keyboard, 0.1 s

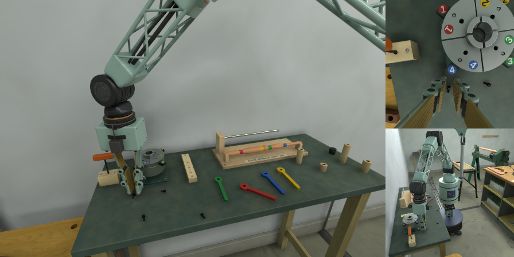R -221 432 510, 0 100 0, 100 0 -8, 19. Base. Camera 1325, -2 40 92, 100 4 0

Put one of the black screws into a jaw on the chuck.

> f2
